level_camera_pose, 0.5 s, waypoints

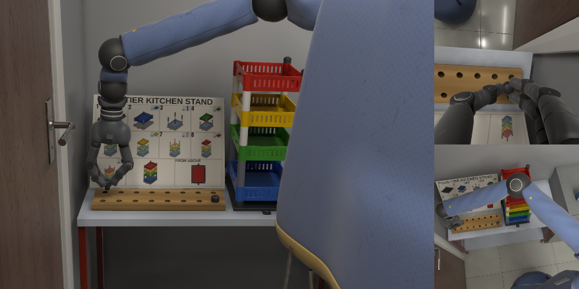R -281 555 1324, -6 100 -1, -99 -6 -9, 9, tips 0 -16 176, 15 15 178, -15 15 178. Camera 641, 2 31 95, 100 -5 0
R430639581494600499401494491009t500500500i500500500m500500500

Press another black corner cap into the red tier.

R459605602494600499401494491000t500528486i500477489m500478490
